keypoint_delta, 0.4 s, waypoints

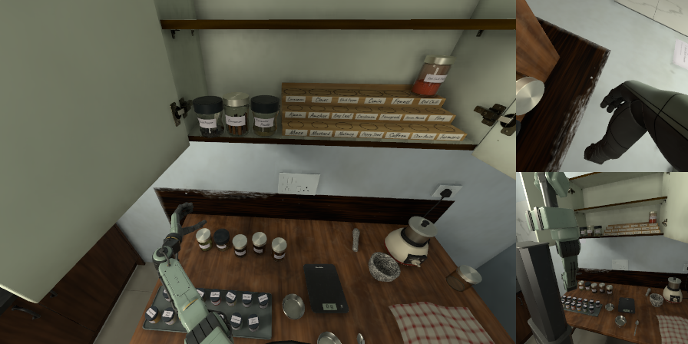R -307 754 609, 61 24 75, -76 -9 65, 89, tips 20 2 149, 27 110 150, 5 111 150, -16 111 146. Base. Head 24 38. Camera 1029, 0 62 79, 100 0 0

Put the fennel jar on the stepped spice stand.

R500601500503500497496499503t500500500i500499500m500500500r500500500 B500500500
